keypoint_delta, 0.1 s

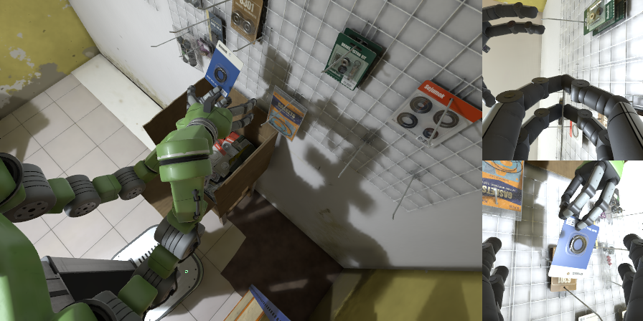R -32 523 357, 18 56 81, -97 0 22, 126, tips 18 -74 147, 18 74 147, -18 74 147, -18 -74 147. L -32 605 442, 51 -86 -5, 64 34 69, 0, tips 20 2 144, 18 -4 145, -18 -4 146, -18 6 146. Camera 1913, 3 93 37, 100 -3 0

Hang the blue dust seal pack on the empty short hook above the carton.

R500500500 L504498507500501500500500500t498483490i500527482m500530481r500471482
